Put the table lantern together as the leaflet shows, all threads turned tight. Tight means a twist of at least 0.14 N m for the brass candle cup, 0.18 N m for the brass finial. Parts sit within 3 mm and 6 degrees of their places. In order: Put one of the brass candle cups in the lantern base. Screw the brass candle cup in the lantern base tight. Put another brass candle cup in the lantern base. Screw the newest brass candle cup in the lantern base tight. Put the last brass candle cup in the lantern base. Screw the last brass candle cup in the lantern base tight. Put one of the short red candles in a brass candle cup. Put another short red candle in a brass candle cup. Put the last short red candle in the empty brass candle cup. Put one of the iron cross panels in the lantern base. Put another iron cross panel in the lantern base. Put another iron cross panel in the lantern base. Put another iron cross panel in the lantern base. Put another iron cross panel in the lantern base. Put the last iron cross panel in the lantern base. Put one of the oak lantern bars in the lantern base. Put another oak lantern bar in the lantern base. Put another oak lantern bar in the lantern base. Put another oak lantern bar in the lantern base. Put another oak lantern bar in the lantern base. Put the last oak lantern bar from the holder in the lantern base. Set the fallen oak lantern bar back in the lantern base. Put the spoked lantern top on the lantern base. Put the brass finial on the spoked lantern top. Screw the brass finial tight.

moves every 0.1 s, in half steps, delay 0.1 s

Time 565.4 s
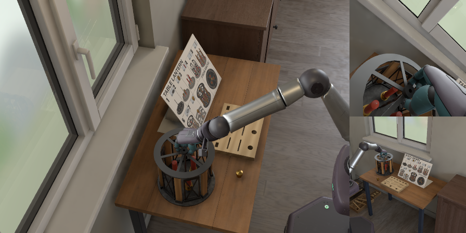C550 R492854502490599504406489533008t514530624i516562625m507545562r490543556l478541551e604769508

hold
R506494502
R503494503
hold
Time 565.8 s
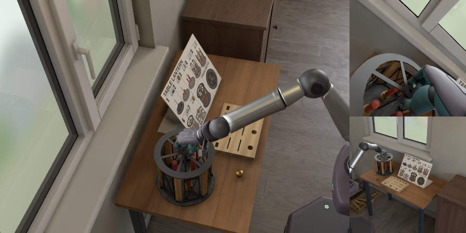C550 R492854501490599504406489533008t514530624i516562625m507545562r490543556l478541551e604769508

R501496503
R502496501
hold
hold
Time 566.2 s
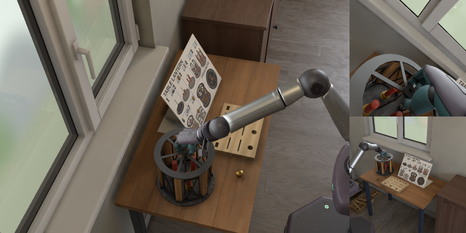C550 R492854502490599504406489533008t514530624i516562625m507545562r490543556l478541551e604769508

hold
R503494499498498499500
R502496501
R504500501497498501500
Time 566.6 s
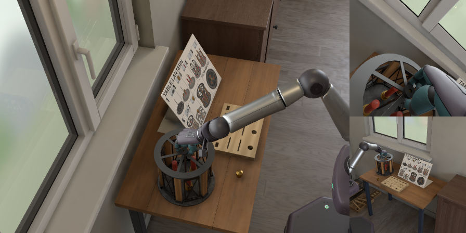C550 R492855502490599504406489533008t514530624i516562625m507545562r490543556l478541551e604769508

R504500501
R504502501
R503502499
R503504499
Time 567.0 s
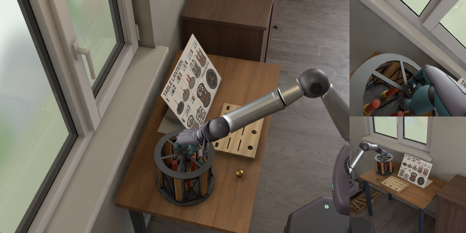C550 R492856502490599502406489532008t514530624i516562625m507545562r490543556l478541551e604769509

R503502499
hold
R504496501
hold
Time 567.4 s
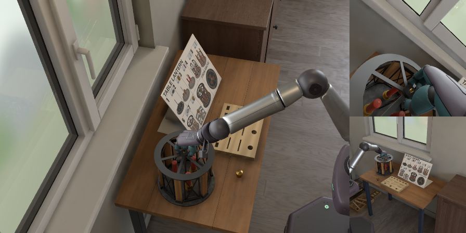C550 R492857502489599502406489532008t514531624i516562625m507545562r490543556l478541551e604770509

hold
R502500501t502511497i502487496
Rt500499500i500499500
Rt500498500i500502500
R504500501t500497500i500504500
Rt501491500i500511500m500499503r500499502l500499501
Rt501481500i500520499m500499506r500497503l500498505
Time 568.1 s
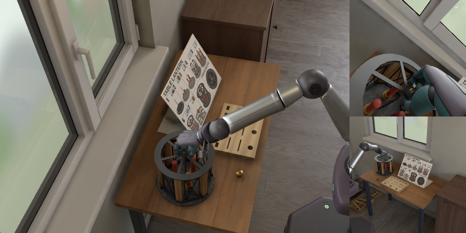C550 R492857502489599502406489532014t514527624i516566625m507545562r490543556l478541551e603770508

Rr500498506
Rt501492500i500508500m499500506r500499504
Ri499500500m499500506l501500502
Rm500499505r500500502l501500502
